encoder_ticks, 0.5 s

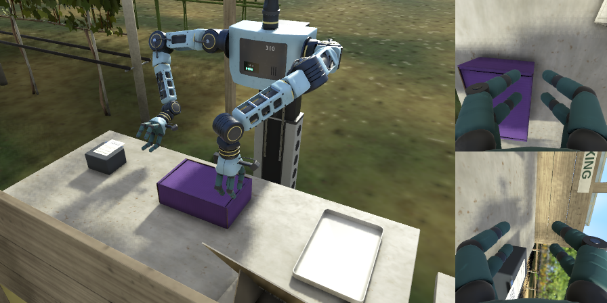R joints 13 88 -76 115 105 52 -32, 427 -372 121, 96 10 -24, 24 3 97, 56, tips 18 -36 131, 19 36 131, -19 36 131, -19 -36 131. L joints 98 8 -127 47 -55 74 34, 595 123 181, -7 -1 -100, 99 7 -7, 28, tips 19 23 131, 19 -22 131, -19 -21 131, -19 22 131. Torso joints 776. Base. Camera 1341 543 856, -73 -42 -53, -49 87 -1
2193,3045,1179,3360,3243,2635,1678,56,18,-36,131,19,36,131,-19,36,131,-19,-36,131,3168,2144,599,2586,1418,2888,2435,28,19,23,131,19,-22,131,-19,-21,131,-19,22,131,776,0,0,2048

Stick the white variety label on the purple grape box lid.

2192,3046,1178,3356,3235,2640,1689,56,18,-36,131,19,36,131,-19,36,131,-19,-36,131,3170,2143,599,2590,1417,2887,2439,28,19,23,131,19,-22,131,-19,-22,131,-19,22,131,776,-21,-67,2027
